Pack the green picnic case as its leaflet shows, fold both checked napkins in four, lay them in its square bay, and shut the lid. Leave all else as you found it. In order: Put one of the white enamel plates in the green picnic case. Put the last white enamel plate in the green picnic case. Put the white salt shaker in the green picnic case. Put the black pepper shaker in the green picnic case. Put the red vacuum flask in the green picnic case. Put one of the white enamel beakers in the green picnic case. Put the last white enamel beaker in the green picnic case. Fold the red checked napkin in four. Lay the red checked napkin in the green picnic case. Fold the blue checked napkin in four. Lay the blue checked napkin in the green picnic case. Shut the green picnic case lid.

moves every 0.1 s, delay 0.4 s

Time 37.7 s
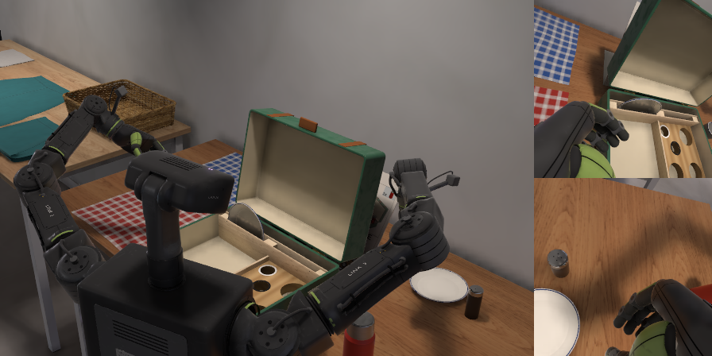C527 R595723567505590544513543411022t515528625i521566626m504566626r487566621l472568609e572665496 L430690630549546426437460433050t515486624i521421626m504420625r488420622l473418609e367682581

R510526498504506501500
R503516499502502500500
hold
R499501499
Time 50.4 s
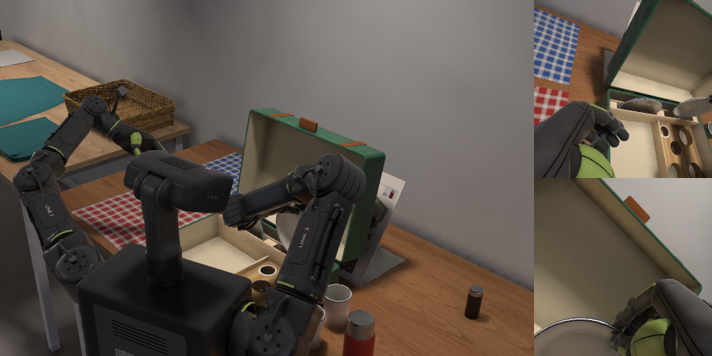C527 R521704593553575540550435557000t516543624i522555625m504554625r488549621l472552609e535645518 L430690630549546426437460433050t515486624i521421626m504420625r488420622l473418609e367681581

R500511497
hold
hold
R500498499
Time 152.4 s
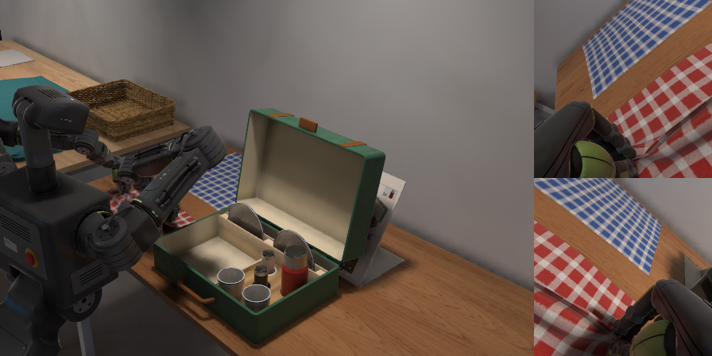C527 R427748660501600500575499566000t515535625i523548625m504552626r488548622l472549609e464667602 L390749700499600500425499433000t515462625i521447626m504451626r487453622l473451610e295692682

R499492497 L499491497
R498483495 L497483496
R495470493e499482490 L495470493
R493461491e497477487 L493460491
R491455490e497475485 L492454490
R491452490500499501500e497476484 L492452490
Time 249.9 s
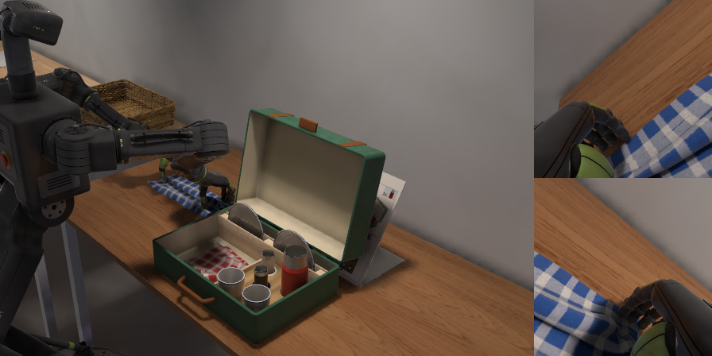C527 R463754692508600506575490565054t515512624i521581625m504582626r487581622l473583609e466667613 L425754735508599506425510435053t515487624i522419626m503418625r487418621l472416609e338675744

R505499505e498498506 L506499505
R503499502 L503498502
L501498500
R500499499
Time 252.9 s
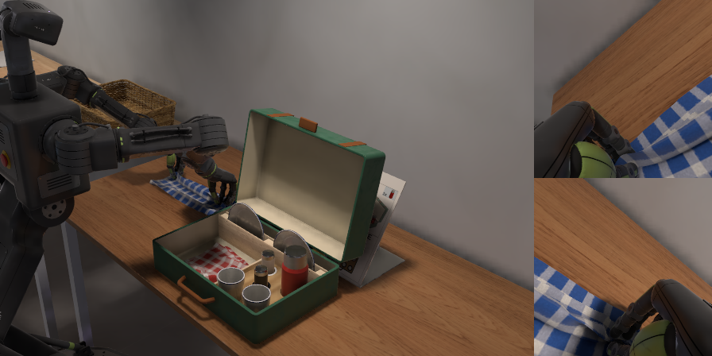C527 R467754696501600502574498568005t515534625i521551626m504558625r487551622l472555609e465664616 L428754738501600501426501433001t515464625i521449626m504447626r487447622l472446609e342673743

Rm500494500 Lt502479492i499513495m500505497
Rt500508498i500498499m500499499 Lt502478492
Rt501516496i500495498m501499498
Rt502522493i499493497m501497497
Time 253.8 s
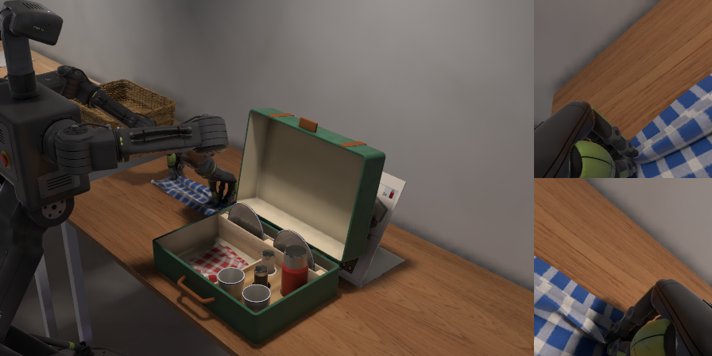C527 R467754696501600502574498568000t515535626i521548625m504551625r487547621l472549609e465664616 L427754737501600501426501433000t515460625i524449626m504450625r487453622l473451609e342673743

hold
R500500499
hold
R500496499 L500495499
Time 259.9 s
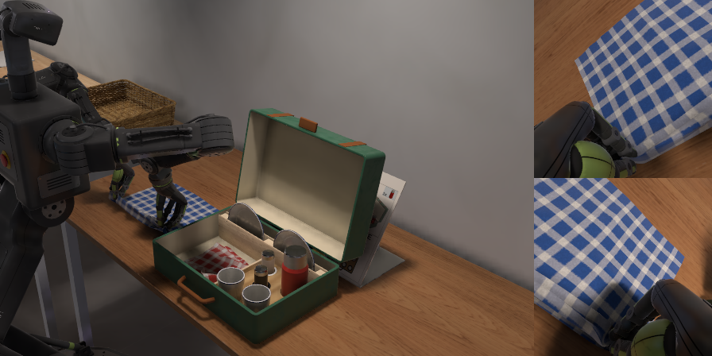C527 R427751653478595476565533569000t512537625i521548625m504550625r487547621l472549609e470658601 L384751692477594477435467431000t514460625i522449626m504450625r487453622l473451609e336671745

R500500500
hold
hold
hold
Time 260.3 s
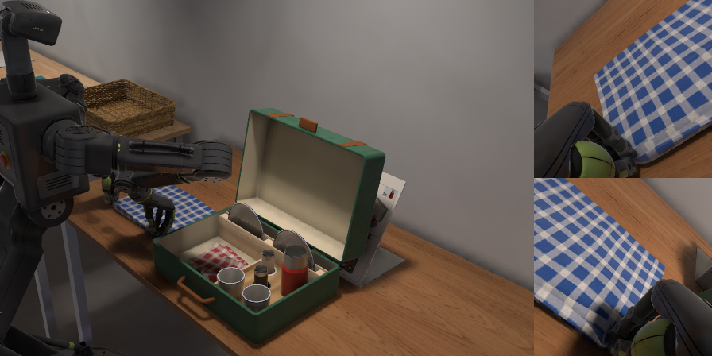C527 R423752650496600497569505572000t512538625i521548625m504550625r487547621l472549609e469673598 L382752689496600496431494428000t514460625i522449626m504450625r487453622l473451609e341680742

hold
R498500499
hold
R499499499
R500499499
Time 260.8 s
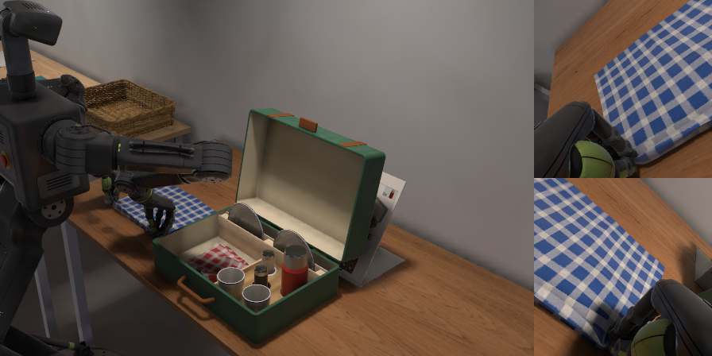C527 R423752650496600496569506572000t512538625i521548625m504550625r487547621l472549609e469674598 L382752689496600496431494428000t514460625i522449626m504450625r487453622l473451609e341681742

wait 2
R502495502 L502496502
R505490506499500501500 L505491506499501501500
R509483511498501502500 L510483512497501502500
R513477515497501503500 L514477516496501502500
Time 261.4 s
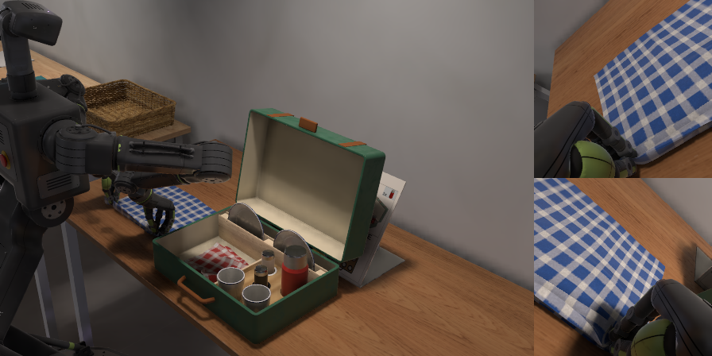C527 R423752650496600496569506572000t512538625i521548625m504550625r487547621l472549609e469674598 L382752689496600496431494428000t514460625i522449626m504450625r487453622l473451609e341680742

R514471517497501503500 L515471518497501502500
R514467517497501502500e501468500 L514467518498502503500e488467506
R512464516498501501500e499467502 L513464517498502502500e488466505
R510460515499501501500 L512460516
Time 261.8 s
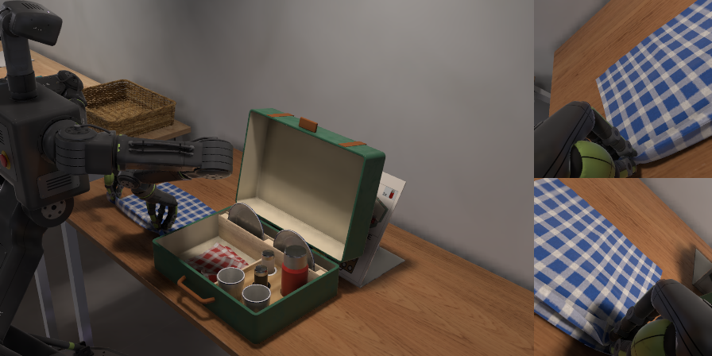C527 R425750651495600495569507572000t512538625i521548625m504550625r487547621l472549609e470670597 L383750691495600495430493429000t514460625i522449626m504450625r487453622l473451609e339676743

R509458514500502500500 L510458516500501500500
R508457513500502500500 L509458515500502500500
R506458512 L508458514
R506460510500501500500e495475498 L507460512500501500500e488476498
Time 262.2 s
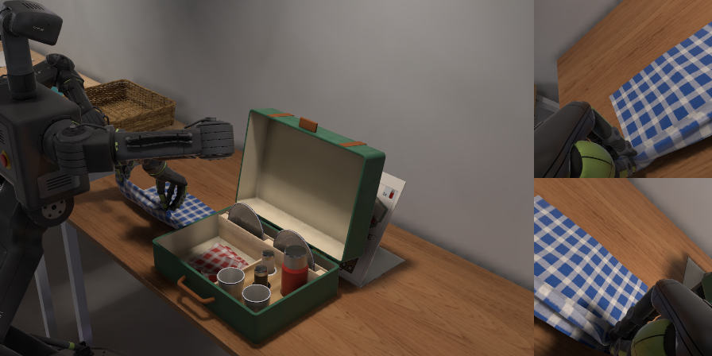C527 R432735659491599491570513570000t512538625i521548625m504550625r487547621l472549609e470657597 L391735700490599490429487431000t514460625i522449626m504450625r487453622l473451609e333662746

R504463508501501499500e495476498 L505462510501501500500e490478497
R502465507501501499500 L504464508501501499500e491483497
R501467505501501499500 L502466506501501499500e491485497
R501467505 L501466506e492485497
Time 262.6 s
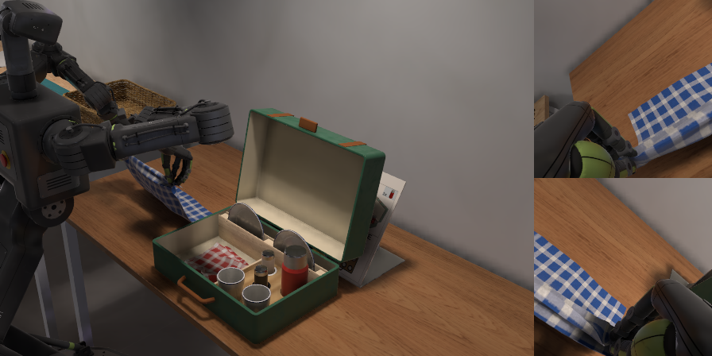C527 R435717665490599491572514568000t512538625i521548625m504550625r487547621l472549609e469646595 L395718706491599490428486432000t514460625i522449626m504450625r487453622l473451609e327651747

R500468504501500499500 L501468505501500499500e493487497
R500471504501500499500 L501471504501501499500e494489497
R500478502500501499500 L500478503e495492498
R500484501 L500484502
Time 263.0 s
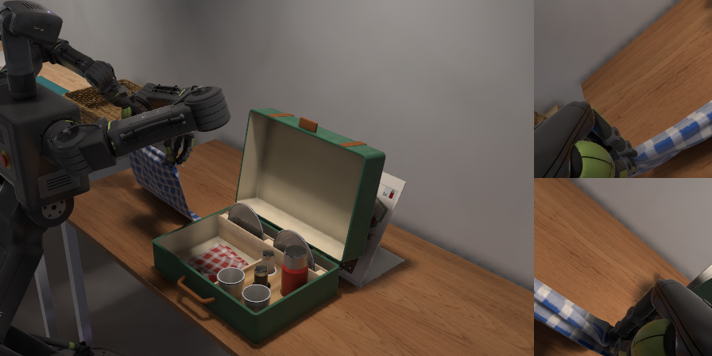C527 R436702669491599492573512567000t512538625i521548625m504550625r487547621l472549609e467637594 L397702710491599492427488433000t514460625i522449626m504450625r487453622l473451609e322643745

R500492500 L500492501
hold
hold
hold
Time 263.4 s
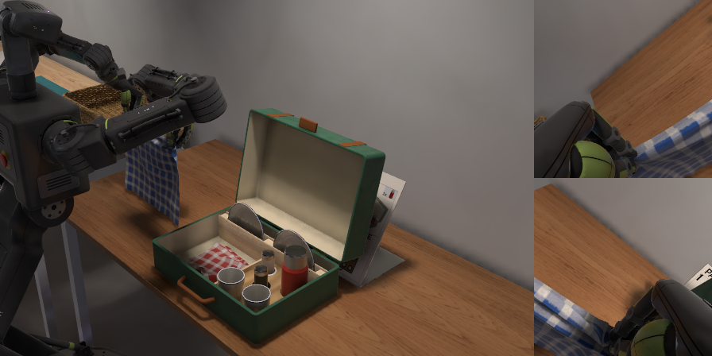C527 R437690671492599493574510567000t512538625i521548625m504550625r487547621l472549609e465631593 L398690712492599493426490434000t514460625i522449626m504450625r487453622l473451609e320638744

hold
hold
hold
hold
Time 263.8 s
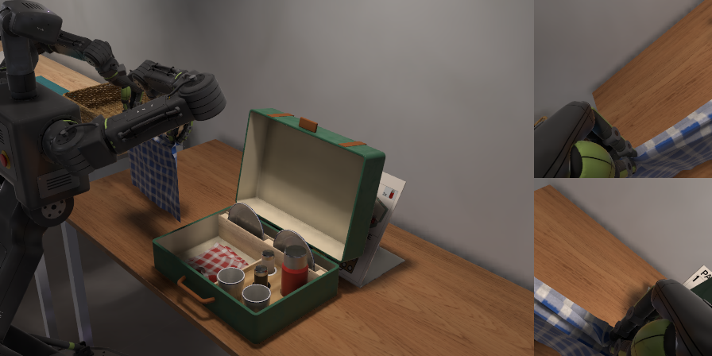C527 R437689671492599493574511566000t512538625i521548625m504550625r487547621l472549609e465630594 L398689713492599493426489434000t514460625i522449626m504450625r487453622l473451609e319637744

hold
hold
hold
hold
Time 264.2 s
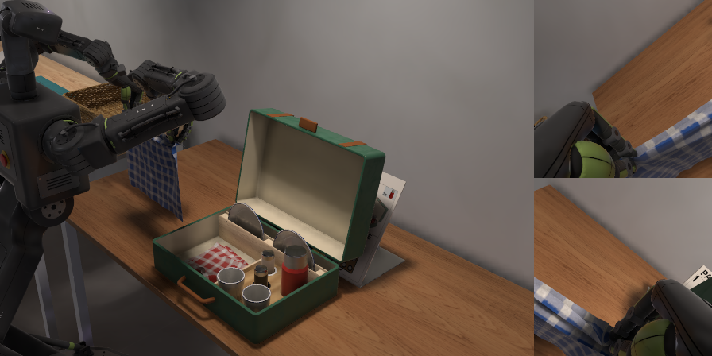C527 R437689671492599493574510566000t512538625i521548625m504550625r487547621l472549609e465630594 L398689713492599493426489434000t514460625i522449626m504450625r487453622l473451609e319637744

hold
hold
hold
hold
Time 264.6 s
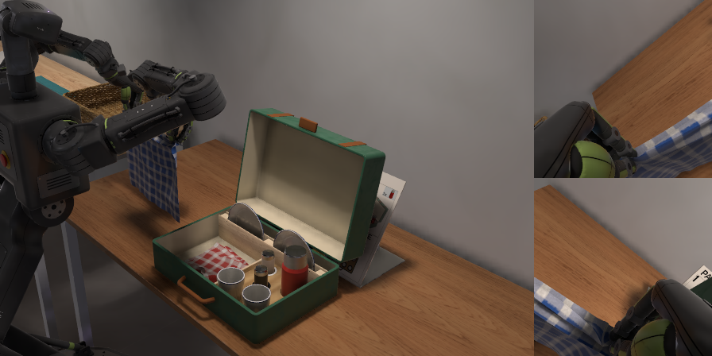C527 R437689671492599493574511566000t512538625i521548625m504550625r487547621l472549609e465630593 L398689713492599493426489434000t514460625i522449626m504450625r487453622l473451609e319637744

hold
hold
hold
hold
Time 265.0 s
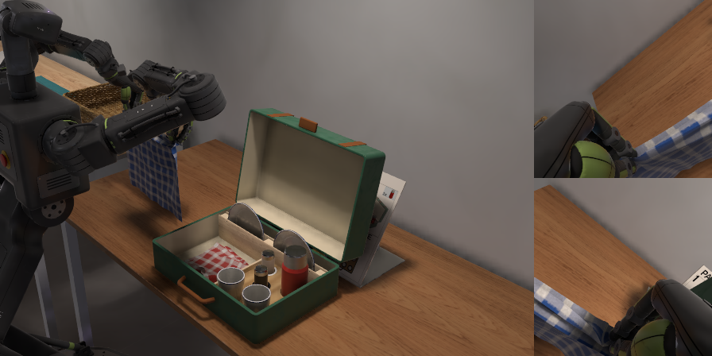C527 R437689671492599493574511566000t512538625i521548625m504550625r487547621l472549609e465630593 L398689713492599493426489434000t514460625i522449626m504450625r487453622l473451609e319637744

hold
hold
R500500500 L500500499
R502504502 L502504501
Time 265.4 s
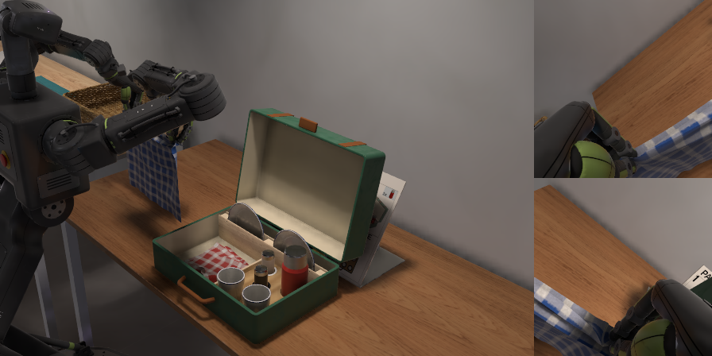C527 R437689671492599493574511566000t512538625i521548625m504550625r487547621l472549609e465630593 L398689713492599493426489434000t514460625i522449626m504450625r487453622l473451609e319637744

R506510506 L505510505
R510518511499500501500 L510518511499500501500
R514524515499500502500 L514524515498500502500
R518527518499500502500 L518527518
R521529519499500502500 L520529520499499501500
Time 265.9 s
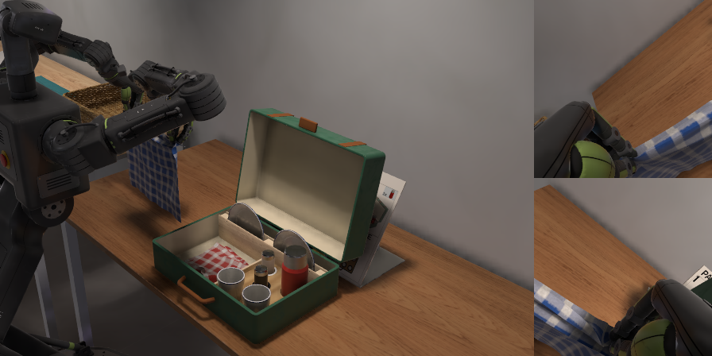C527 R437689671492599493574510566000t512538625i521548625m504550625r487547621l472549609e465630594 L399690713492599493426489434000t514460625i522449626m504450625r487453622l473451609e320638744

R522529521 L522529522499499501500e516513501
R523529522500500501500 L523529523499500501500e518513500
R524530523499500501500 L523529523e518515500
R524530523 L524530523499500501500e521515499
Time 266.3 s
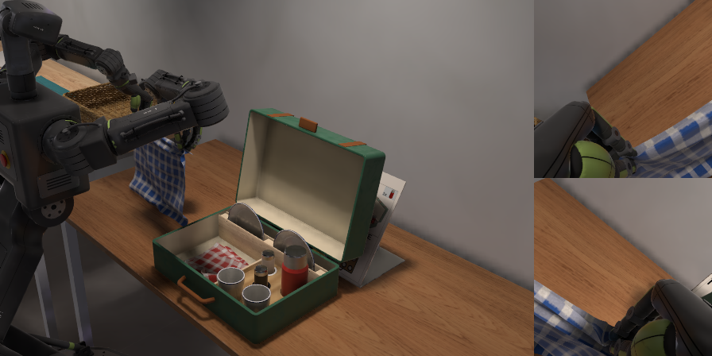C527 R442698677490599491574513566000t512538625i521548625m504550625r487547621l472549609e467637598 L403698718490599491426487434000t514460625i522449626m504450625r487453622l473451609e323643745

R524530523500500501500 L524530523499500501500
R525531522499500501500e497520519 L524531523499500501500
R525531521499500501500e495519521 L524531522499500501500
R524531521499500501500e493521524 L523532521499500502500
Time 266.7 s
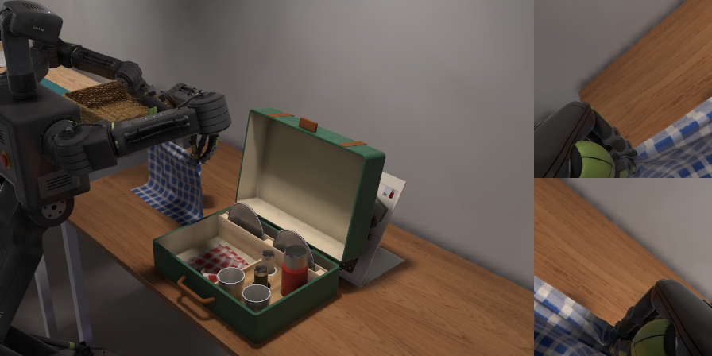C527 R452711686488599489573516566000t512538625i521548625m504550625r487547621l472549609e467645605 L413711728488599489427484434000t514460625i522449626m504450625r487453622l473451609e330649746

R524532521499500502500 L523532521498500502500
R524531521499500502500 L523530521498500501500
R523528520 L522528520499500501500
R521524519500500500500 L521525518
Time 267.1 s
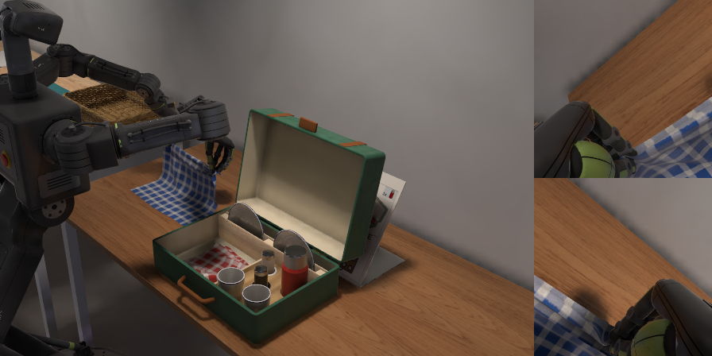C527 R463724696486598487573519566000t512538625i521548625m504550625r487547621l472549609e466654613 L424724738486598487427481434000t514460625i522449626m504450625r487453622l473451609e340656745

R519519517500500500500 L518520517500499500500
R516516515 L516516515
R513514512501501499500 L513514512501500499500
R510514508502501498500 L510514508502500498500
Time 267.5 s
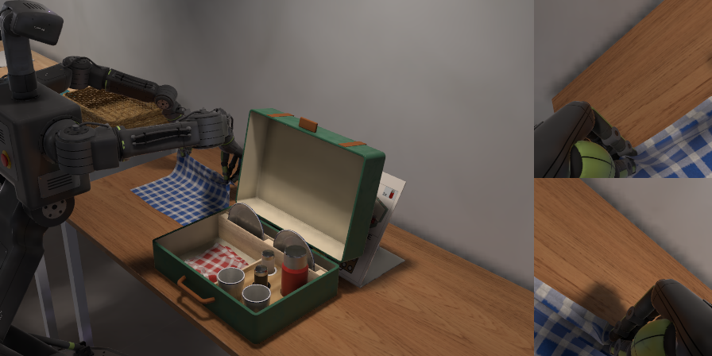C527 R475740707483597484572524565000t512538625i521548625m504550625r487547621l472549609e462664624 L436740748482597484428476435000t514460625i522449626m504450625r487453622l473451609e351665740

R506511504503500497500 L505511504502500497500
R503508501 L502508502
R500503500 L500503501502500499500
hold
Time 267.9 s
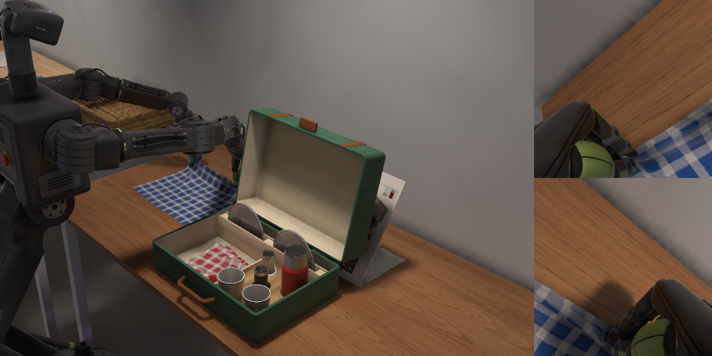C527 R481747713482597484572524565000t512538625i521548625m504550625r487547621l472549609e455673633 L443747755482597484428476435000t514460625i522449626m504450625r487453622l473451609e361673735

hold
hold
hold
hold
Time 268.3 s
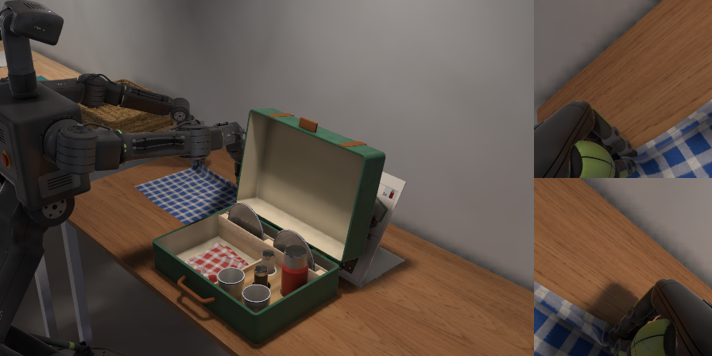C527 R484752715484598486573521566000t512538625i521548625m504550625r487547621l472549609e453676635 L445752757485598486427479435000t514460625i522449626m504450625r487453622l473451609e362676733

hold
R500498498 L499498498
hold
L499498499
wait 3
Rt504519493i499494497m500499499r500503501l499502500 Lt502484494i498509497m500502499r500497500l499498500
Rt503502498i500509501m500511501r499512502l497511502 Lt501500498i499495500m500489500r499488501l497487502
Rt503483500i500525502m500522502r499528502l498524501 Lt501519499i500477501m500477501r498473501l498474501
Rt502474500i500528500m500524500r499527500l501525500 Lt501525500i499475501m501475501r499473500l501474500
Rr501518499 Lt500523500i499478498m501483500r501483499l502485499
